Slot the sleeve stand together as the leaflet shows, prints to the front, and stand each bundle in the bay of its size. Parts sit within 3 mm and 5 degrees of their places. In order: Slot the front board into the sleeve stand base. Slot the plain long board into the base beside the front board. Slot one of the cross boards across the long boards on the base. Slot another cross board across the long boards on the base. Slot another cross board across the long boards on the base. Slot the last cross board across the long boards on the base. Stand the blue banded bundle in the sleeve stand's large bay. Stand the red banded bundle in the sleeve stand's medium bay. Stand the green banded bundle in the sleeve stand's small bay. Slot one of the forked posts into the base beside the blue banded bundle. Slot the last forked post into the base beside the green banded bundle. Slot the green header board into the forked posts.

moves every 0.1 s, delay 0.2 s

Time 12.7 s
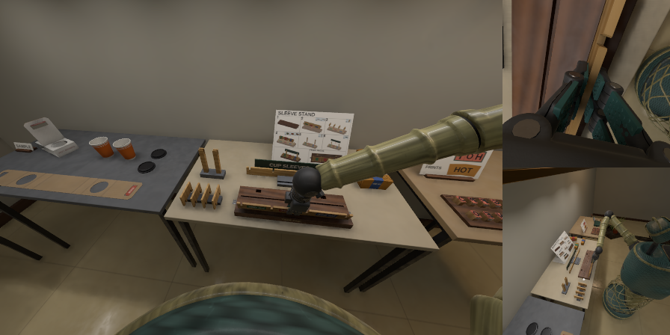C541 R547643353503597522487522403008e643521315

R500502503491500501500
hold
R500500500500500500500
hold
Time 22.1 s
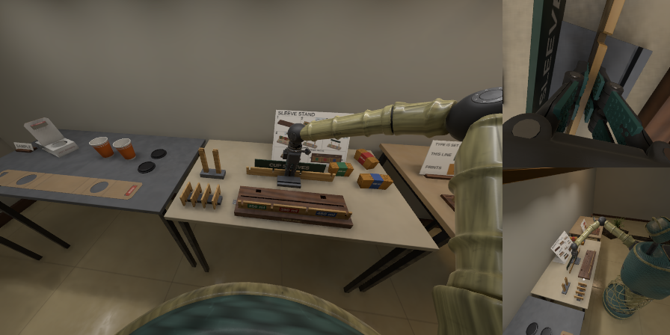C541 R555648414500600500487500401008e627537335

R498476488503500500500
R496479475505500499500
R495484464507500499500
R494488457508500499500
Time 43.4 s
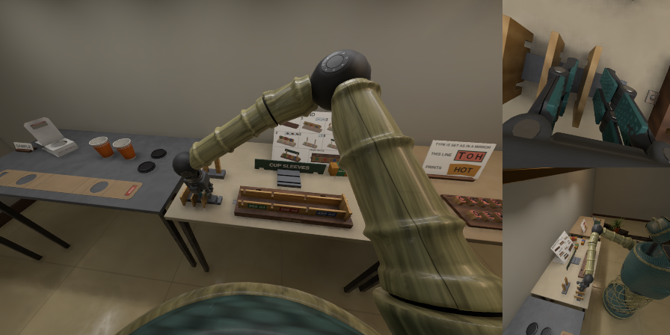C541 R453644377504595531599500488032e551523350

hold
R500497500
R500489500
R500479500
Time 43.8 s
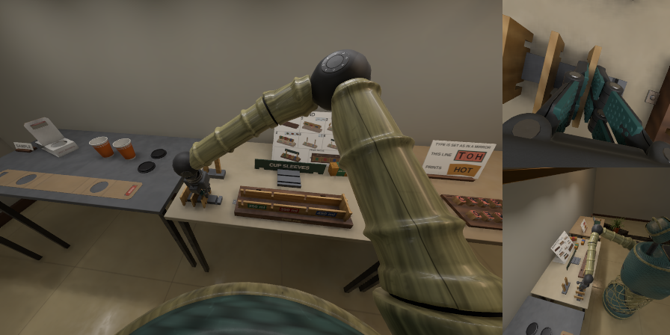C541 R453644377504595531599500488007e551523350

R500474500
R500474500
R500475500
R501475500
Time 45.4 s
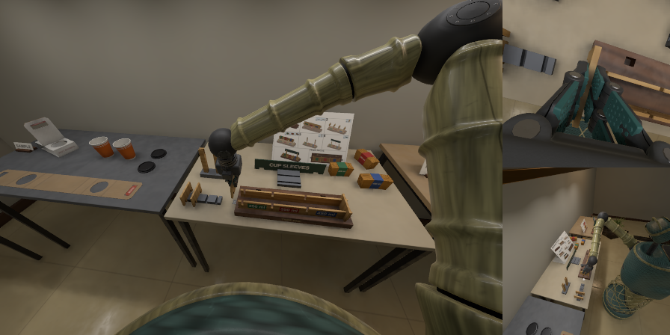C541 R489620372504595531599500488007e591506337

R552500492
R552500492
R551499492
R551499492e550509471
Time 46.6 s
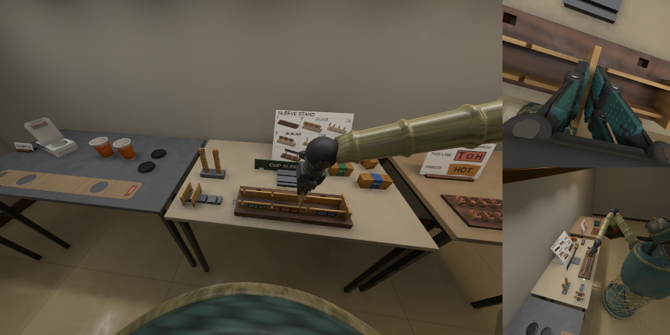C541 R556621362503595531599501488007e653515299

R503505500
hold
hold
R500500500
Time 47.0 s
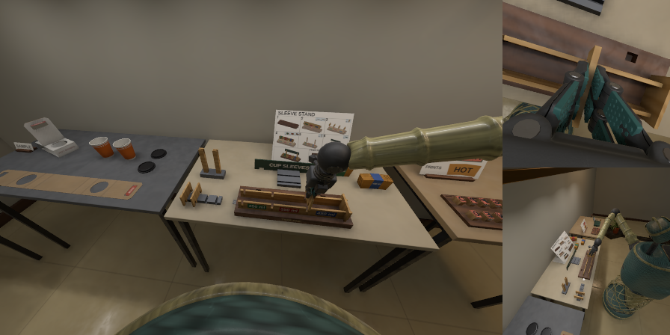C541 R563624361503595530599500488007e658518294

R499503500499501500500
R499505500
R499507501
R499508500e501507504
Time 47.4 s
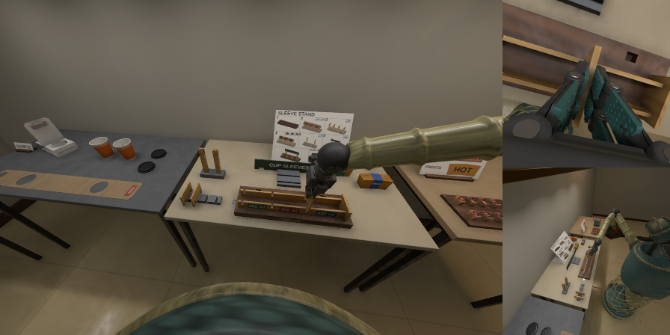C541 R563625361504595530599500487007e658518295

R499510500
R500512500
R500514500
R499515499
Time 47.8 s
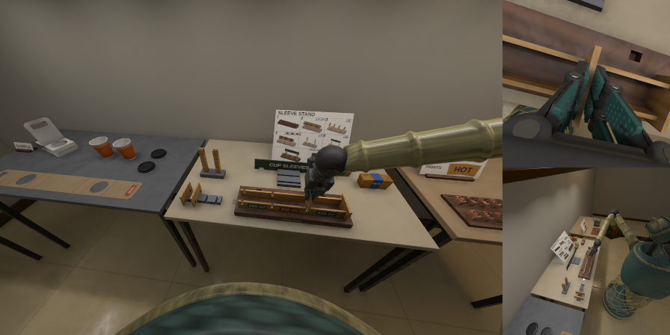C541 R562628361504595529599500487007e657520297

R499514500
R499512500
R500509500
R500507499
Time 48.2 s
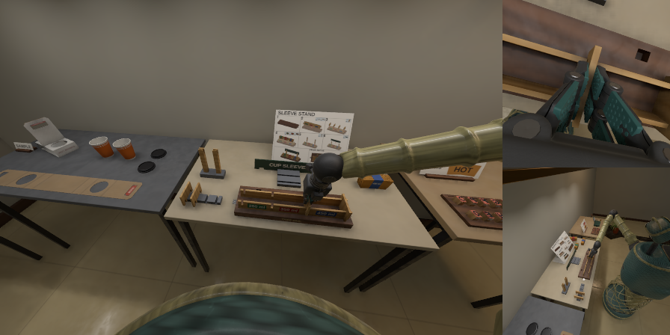C541 R562635361504595530599500487007e657523300

hold
hold
hold
R500500500500500500500
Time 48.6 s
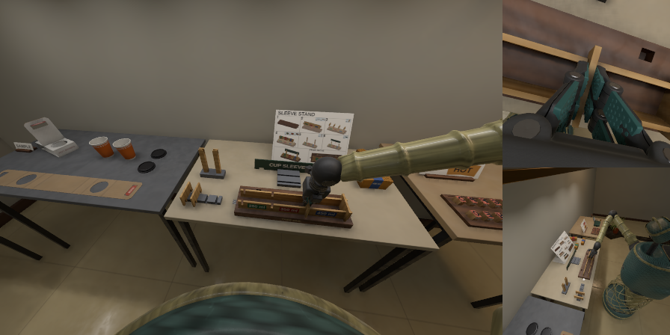C541 R563637361504595530599500487007e656524302

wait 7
R500500500500500500517
hold
hold
hold
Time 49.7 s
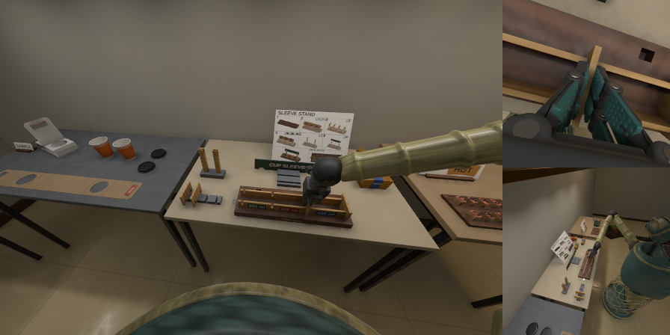C541 R563637361504595530599500487011e657524301

R499497500
R499487500
R498477500
R493472500
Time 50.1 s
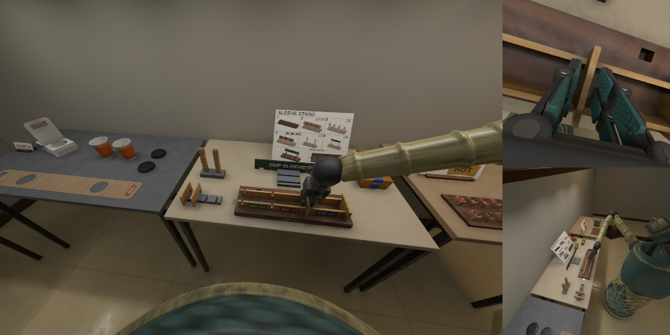C541 R563637361504595530599500487024e656524301

R485473502500500500508
R471482505
R458492507e466486531
R450498508e459489539
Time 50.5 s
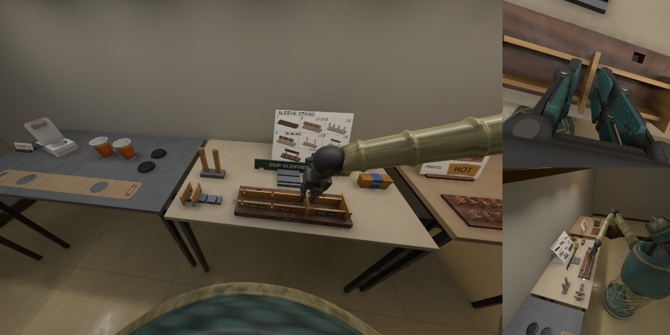C541 R559626362504595531599500487026e655517299

R447500508e455490540
R445502507e452492539
R445503508
R445503508
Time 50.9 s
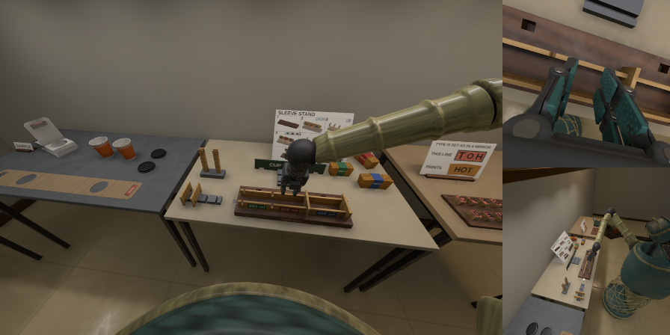C541 R539624364504595530599500487032e637511314

R445502508
R445502507
R445503507
R445503508e453506524
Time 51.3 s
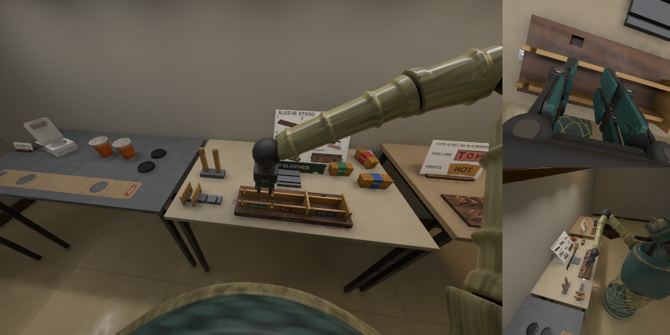C541 R515625368504595530599500487032e614509329

R445503508501500501500
R445503508
R446502508
R446502508
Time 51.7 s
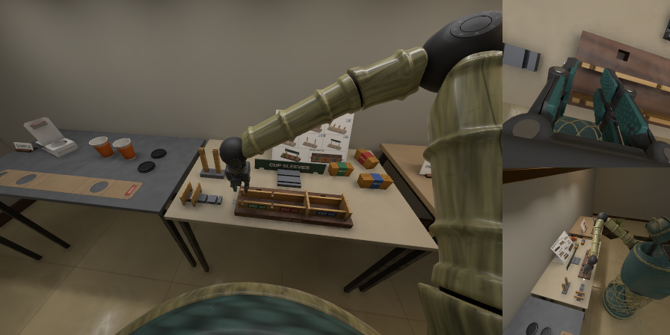C541 R491626371504595531599500487032e591510339

R445502509
R446503509
R447502508501500500500
R452502507
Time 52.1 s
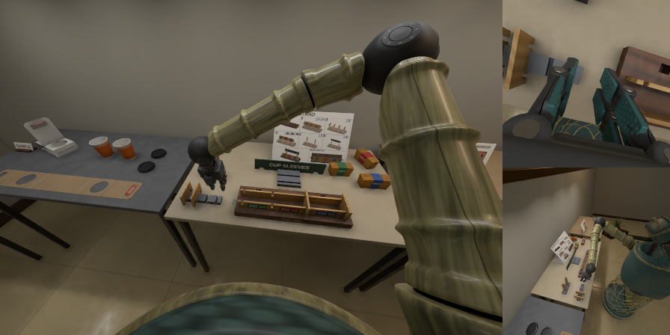C541 R467627375504595531599500487032e568514345

R460502506
R471501504
R482500503
R492500502
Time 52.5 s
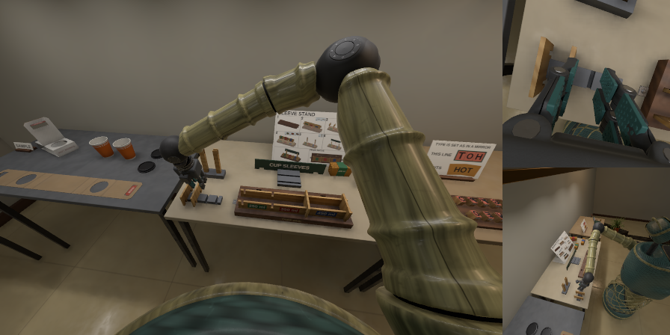C541 R446629378505595531599500486032e549519347

hold
hold
hold
hold
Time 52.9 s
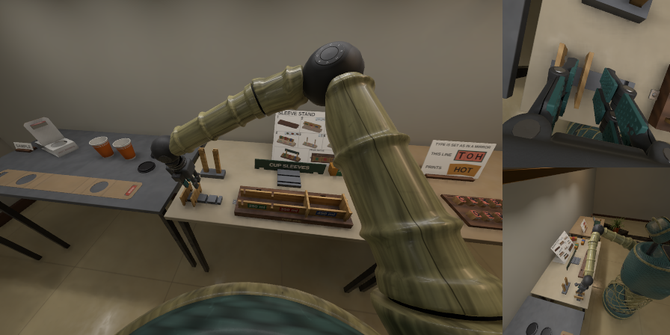C541 R440629378504595532599500487032e545520348

R500511500
R500522500501499500500
R500528500
R500526500
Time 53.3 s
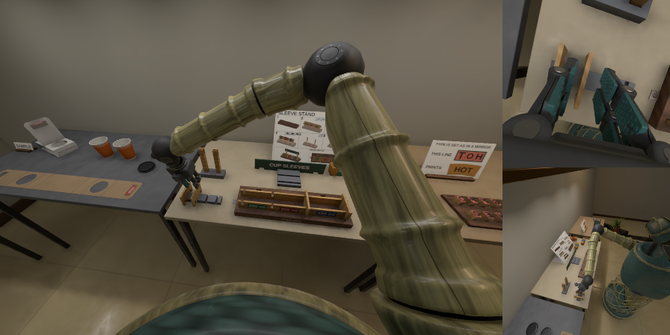C541 R441630379504595532599500487032e544521348

R500521500
R500514500
R500507500
hold
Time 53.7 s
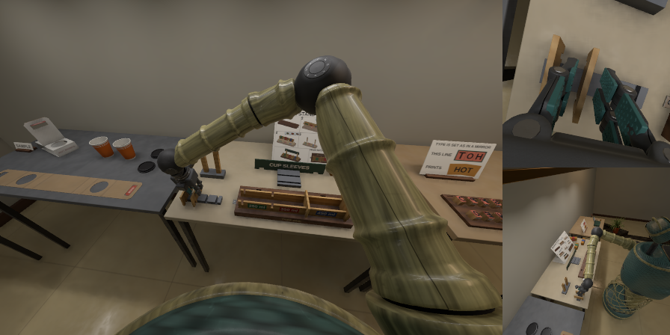C541 R441642379504594532599500487032e542527350

hold
R500499499500500500468
hold
hold
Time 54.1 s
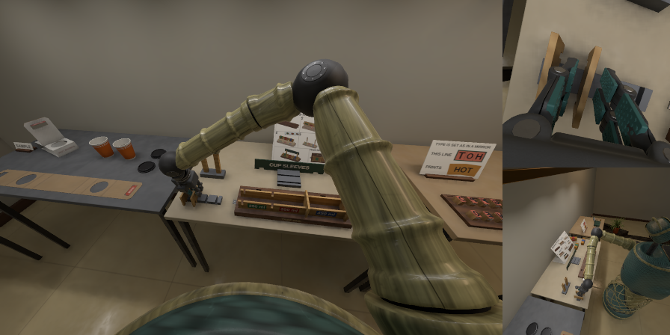C541 R441643379504594533599500488032e541528350

hold
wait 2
R500498500
R500489500
R500479500
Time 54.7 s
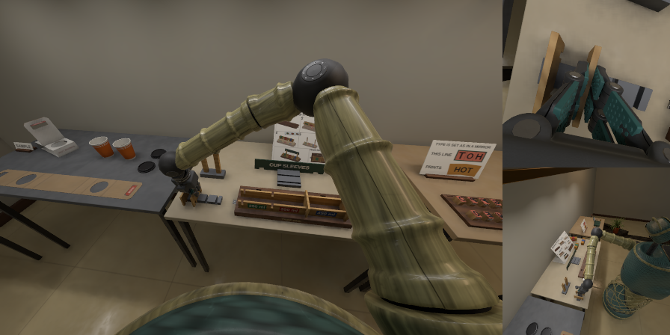C541 R441643379504594533599500488007e541527350

R500474500
R500473500
R504474499
R510476499
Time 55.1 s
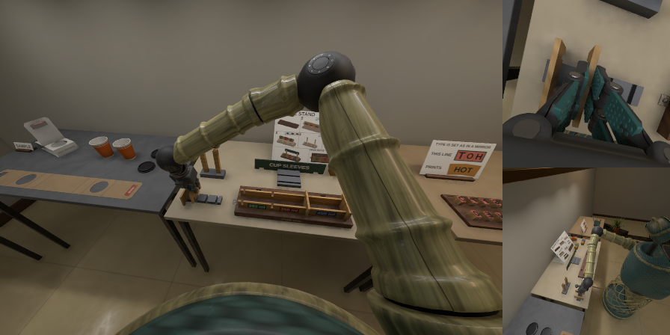C541 R441636379504594533599500488007e543523349

R522480496
R533485495
R542489494
R547492493
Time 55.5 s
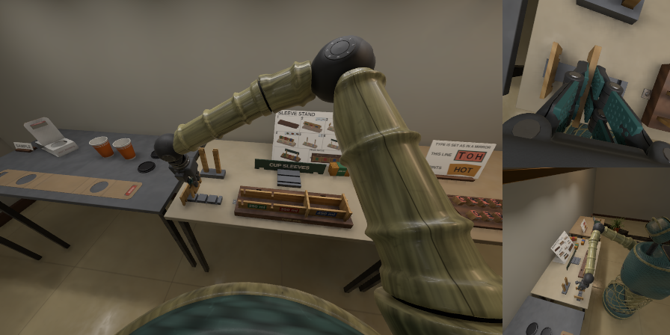C541 R446626378504594533599500488007e550517347

R551493492
R552494492
R553495492
R554495492
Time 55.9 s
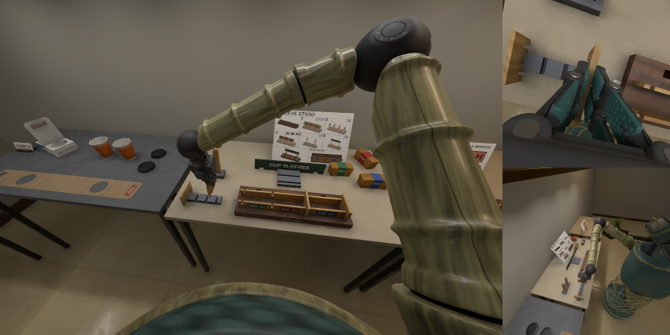C541 R466622375503594533599501488007e569511344

R554494491
R554494491
R554494492
R552495492
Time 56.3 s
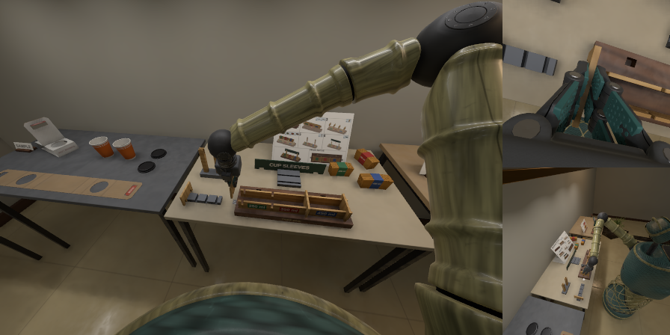C541 R489619371503594533599501488007e592507337

R552496492
R550499493
R544505494
R535511495499500499500
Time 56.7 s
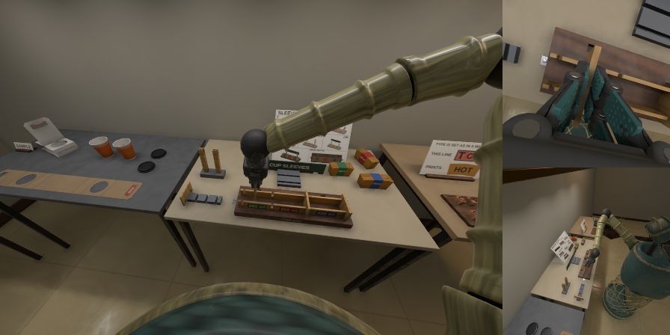C541 R509617368503595533599501488007e614506327

R519515497
R506514499e504510504
R499509500
hold
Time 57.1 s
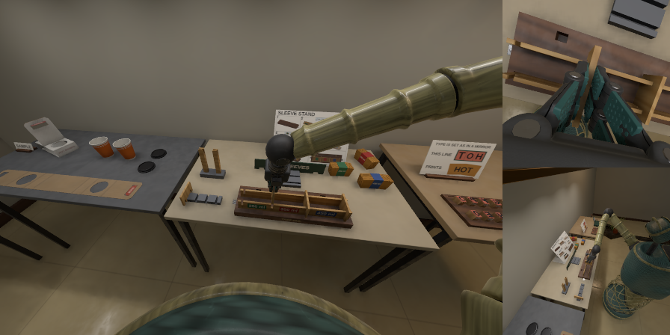C541 R527620366503595532599501488007e627509320

hold
R500499500
hold
R499503501
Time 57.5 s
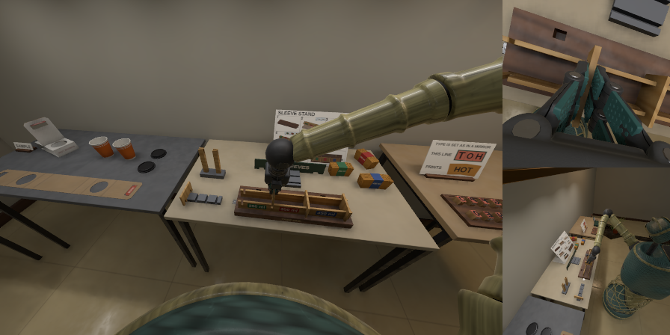C541 R527623365504595532599500488007e627511322

R499506500
R499508500501501501500
R500508500
R500510500500500500500
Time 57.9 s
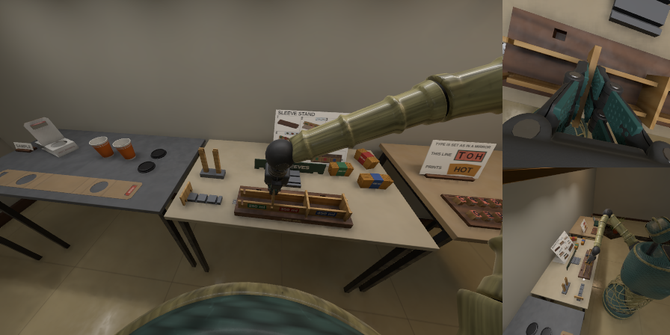C541 R527625366504595532599500488007e627511322

R500513500
R499514500
R500514500
R500514499
